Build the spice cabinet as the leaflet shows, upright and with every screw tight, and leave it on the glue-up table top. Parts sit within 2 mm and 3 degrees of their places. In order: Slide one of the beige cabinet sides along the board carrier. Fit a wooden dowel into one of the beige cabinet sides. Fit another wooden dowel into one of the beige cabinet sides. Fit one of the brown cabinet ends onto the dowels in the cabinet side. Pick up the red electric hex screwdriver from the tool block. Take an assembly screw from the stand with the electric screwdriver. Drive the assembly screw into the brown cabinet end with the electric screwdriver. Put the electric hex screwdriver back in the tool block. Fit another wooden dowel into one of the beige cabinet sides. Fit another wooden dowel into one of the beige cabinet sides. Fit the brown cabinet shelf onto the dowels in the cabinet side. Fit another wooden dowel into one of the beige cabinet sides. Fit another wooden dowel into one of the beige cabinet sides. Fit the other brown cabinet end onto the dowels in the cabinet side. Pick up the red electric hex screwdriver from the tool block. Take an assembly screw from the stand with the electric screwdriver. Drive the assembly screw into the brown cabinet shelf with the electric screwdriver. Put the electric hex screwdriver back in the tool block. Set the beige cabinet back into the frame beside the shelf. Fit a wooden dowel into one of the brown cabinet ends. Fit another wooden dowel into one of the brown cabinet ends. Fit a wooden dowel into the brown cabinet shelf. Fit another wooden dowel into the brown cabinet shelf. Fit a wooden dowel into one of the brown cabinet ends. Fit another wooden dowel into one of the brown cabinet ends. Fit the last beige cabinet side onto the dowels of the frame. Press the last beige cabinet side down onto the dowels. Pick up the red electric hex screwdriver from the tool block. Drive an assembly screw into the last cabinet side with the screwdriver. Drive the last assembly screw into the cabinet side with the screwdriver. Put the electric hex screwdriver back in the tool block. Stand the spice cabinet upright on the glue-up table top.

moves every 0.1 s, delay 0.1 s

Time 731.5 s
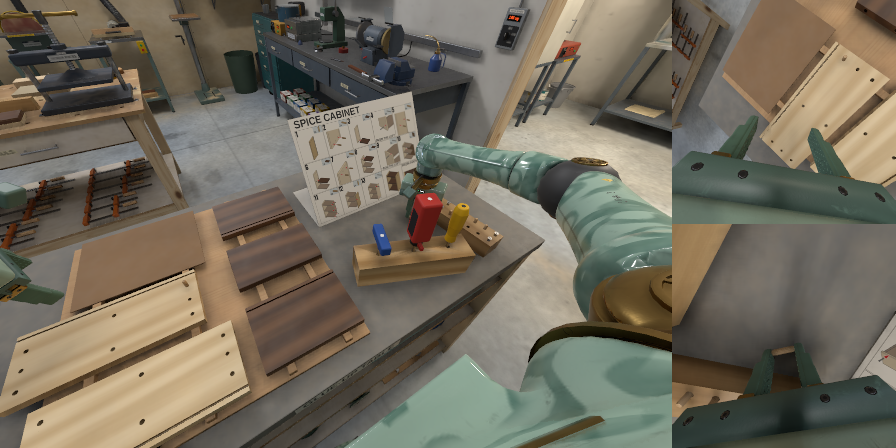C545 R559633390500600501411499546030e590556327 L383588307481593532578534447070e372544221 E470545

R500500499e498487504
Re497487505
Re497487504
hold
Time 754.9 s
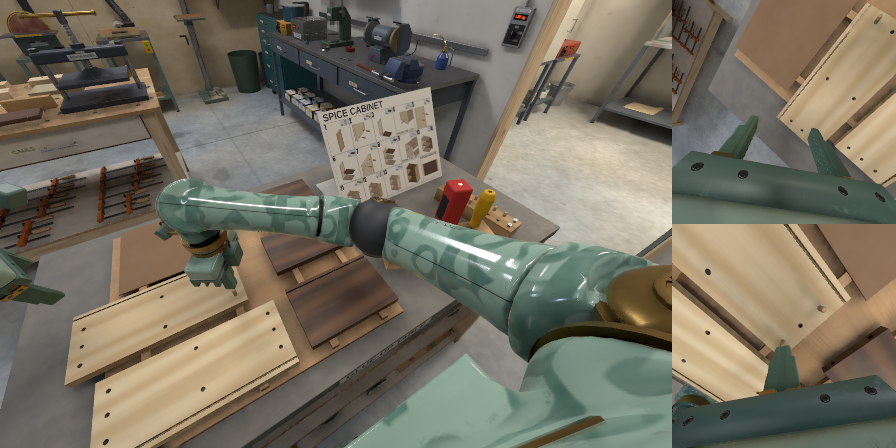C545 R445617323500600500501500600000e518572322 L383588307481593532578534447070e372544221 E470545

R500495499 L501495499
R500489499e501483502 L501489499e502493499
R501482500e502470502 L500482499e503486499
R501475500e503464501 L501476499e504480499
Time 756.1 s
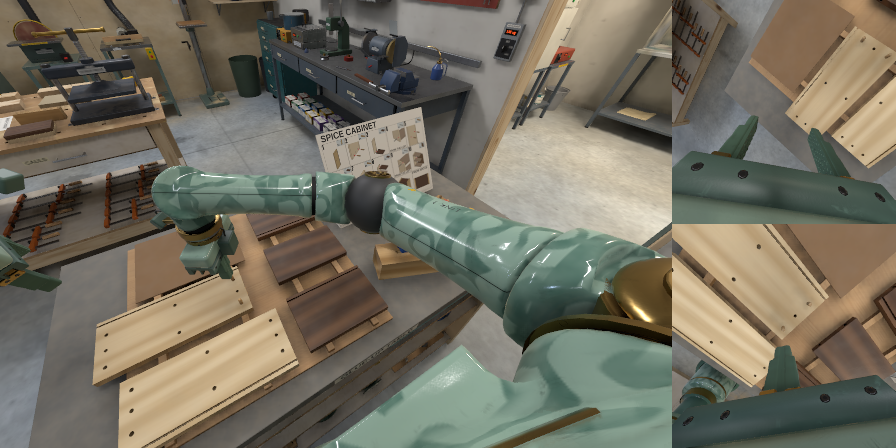C545 R443614327500600501501499600000e516563326 L380585312481593532578534447070e373544225 E470545

R501483499e501480498 L501483499e502484499
R501483499e501480497 L501483500e502484499
R500481500e501478497 L500481500e502482499
R500480500e500477498 L500480500e502481499
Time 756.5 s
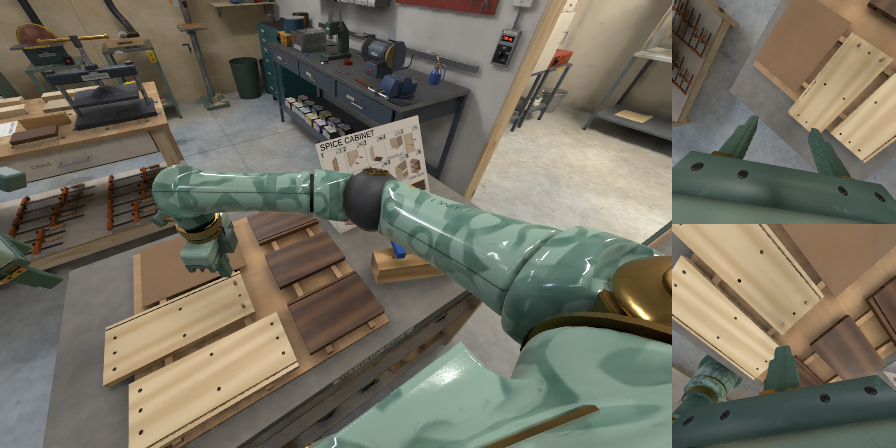C545 R442615329500600501501499600000e515562327 L380586313481593532578534447070e373545226 E470545

R500481500e501478498 L500481500e502483500
R501485500e501481497 L501486500e502486499
R500491500e501486497 L501491500e502489499
Re500494498
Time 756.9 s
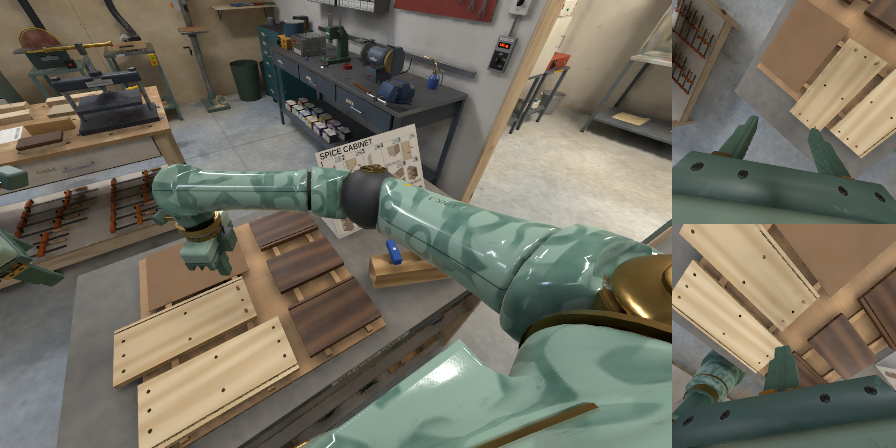C545 R441616330500600500501500600000e514561326 L379587315481593532578534447070e373546227 E470545

hold
hold
hold
hold
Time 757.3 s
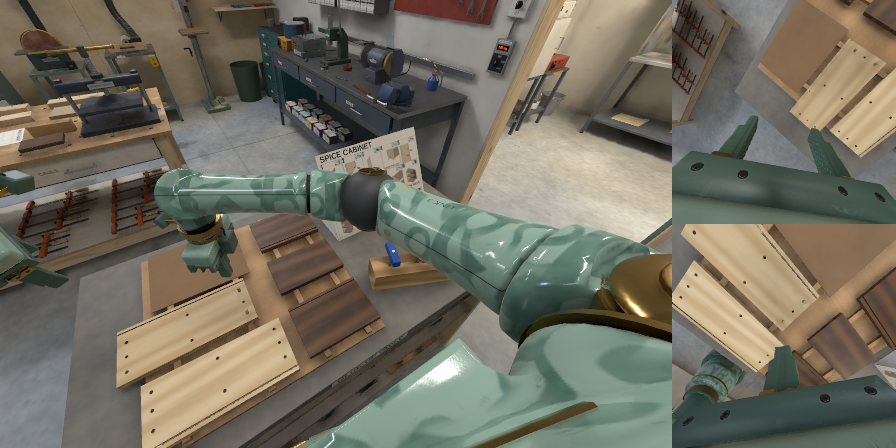C545 R441617330500600500501500600000e514562326 L379588315481593532578534447070e373547227 E470545

R511502498506498502500 L500499499
R523506496512495505500
R535510494519493507500
R545513492524491509540
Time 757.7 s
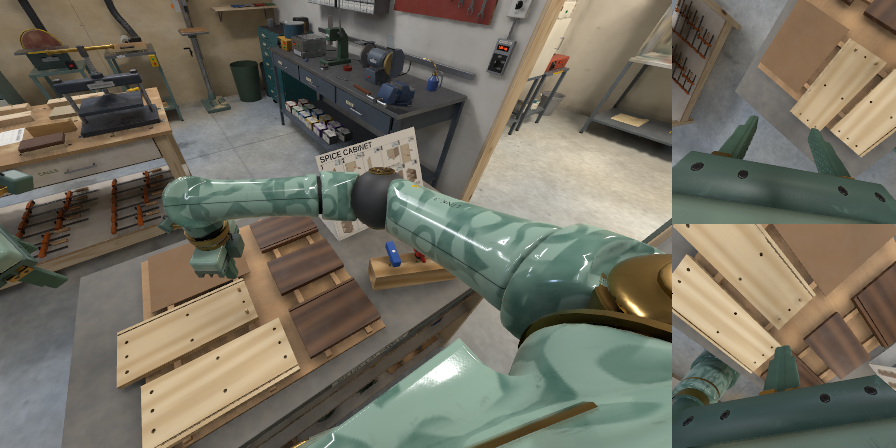C545 R447619329495599513497487599000e526565331 L379588315481593532578534447070e374547227 E470545

R548515489526490509540
R548516489526490508540
R546517490527491508540
R546518489527492508540
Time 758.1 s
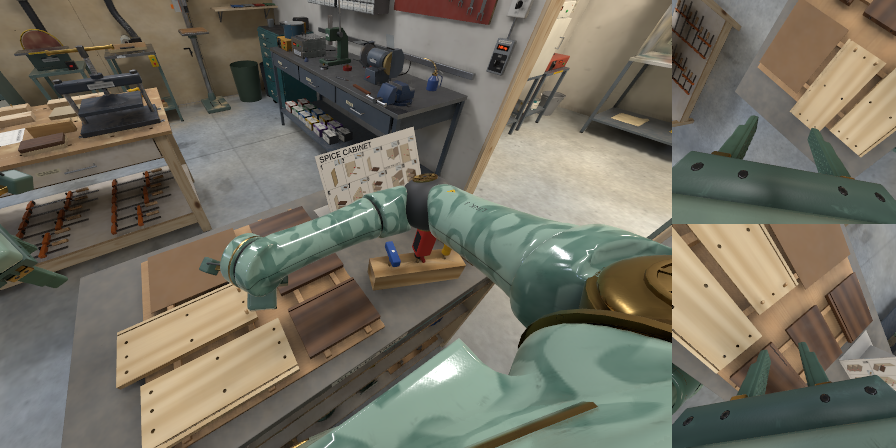C545 R467625326478586547488450586055e546573332 L379588315481593532578534447070e373547227 E470545

R546519489527492507540
R546520489527492506500
R544521489526493506500
R543522489526494505500e524522481
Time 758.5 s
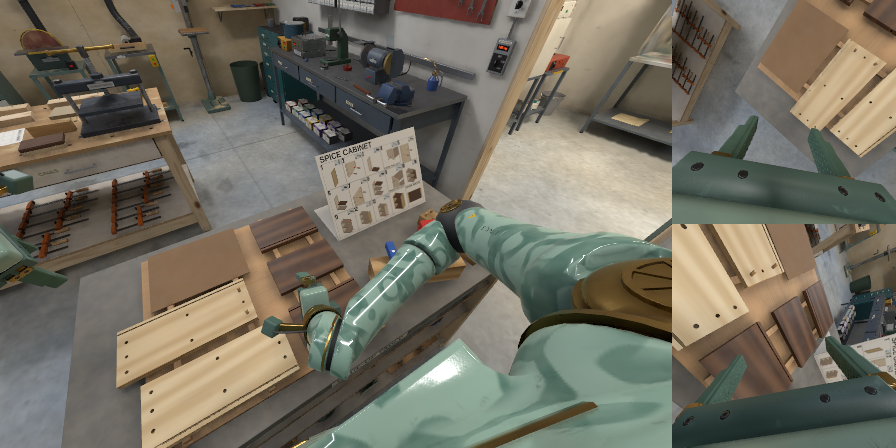C545 R486634321463559572487420559110e561583326 L379588315481593532578534447070e373547227 E470545

R544523489527495505500e520523478
R541522488526495505500e522525474
R534519489521495504500e522522474
R525514492515497503500
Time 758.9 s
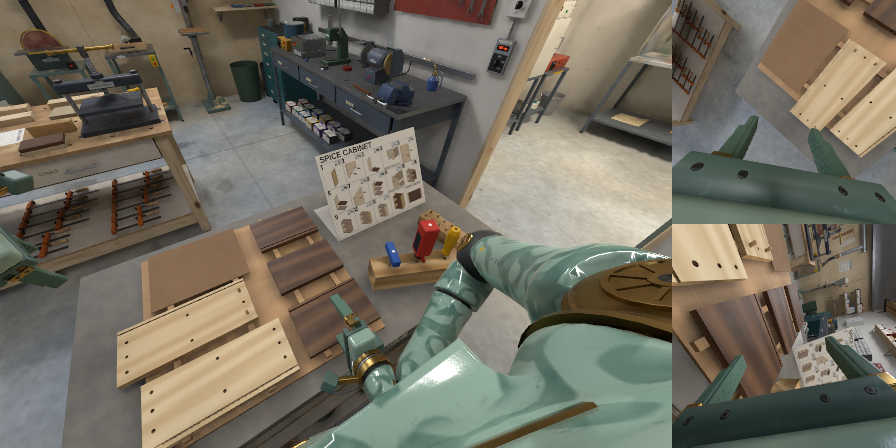C545 R504644316454527585490404525110e571593316 L379588315481593532578534447070e373547227 E470545

R513507496508499501500
R504501499
R500499500500500500500
hold
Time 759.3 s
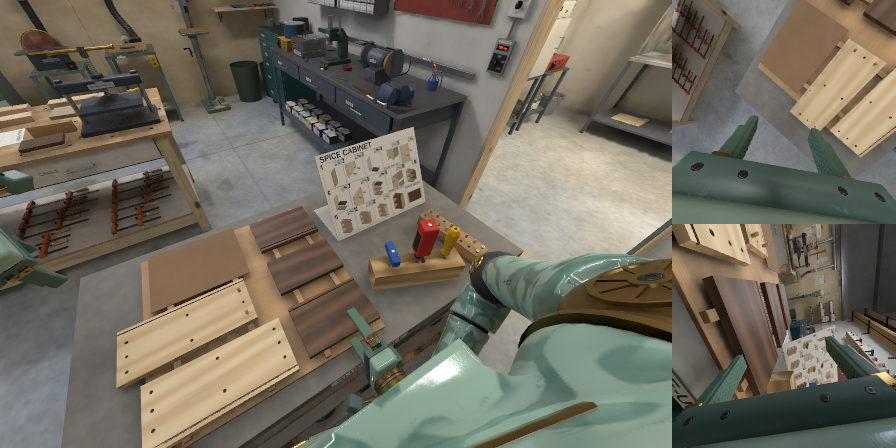C545 R509647314452517586491401514110e572595313 L379588315481593532578534447070e373547227 E470545

R500500500
hold
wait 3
R500501500
R499503500
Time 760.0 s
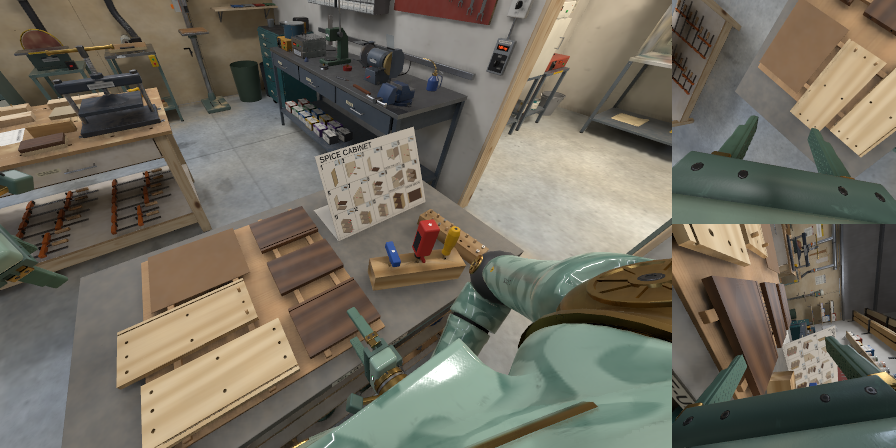C545 R509647314452517586492401515110e572595313 L379588315481593532578534447070e373547227 E470545

R498504501
R498505501
R498505501
R498505500
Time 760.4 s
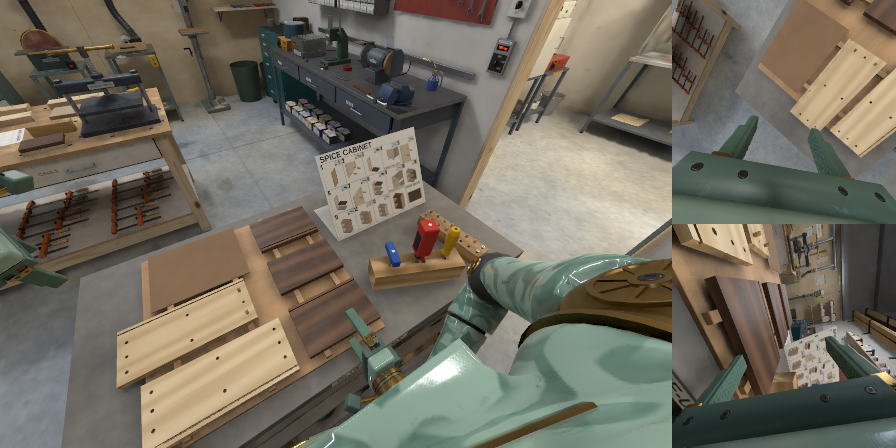C545 R508649315452517586492401515110e572595313 L379588315481593532578534447070e373547227 E470545

R498505500
R498505500
R498505501
R499505501
